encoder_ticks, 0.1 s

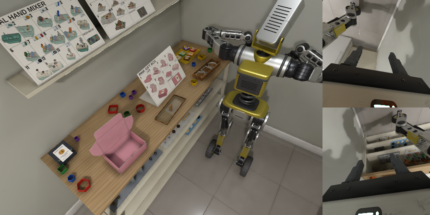R joints 58 48 -61 125 84 -83 -20, 351 -94 143, -1 41 -91, -100 0 1, 72. L joints 84 53 -90 125 92 -65 -19, 350 94 144, 0 -41 -91, 100 0 0, 72. Torso joints 462. Base. Camera -1091 -149 1133, 50 44 -74, 57 -81 -10
2712,2598,1356,3470,3003,1108,1821,72,3005,2651,1022,3474,3098,1307,1829,72,462,0,0,2048

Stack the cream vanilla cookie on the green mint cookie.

2712,2599,1356,3473,3003,1108,1823,72,3005,2652,1022,3476,3096,1307,1830,72,462,30,0,2048
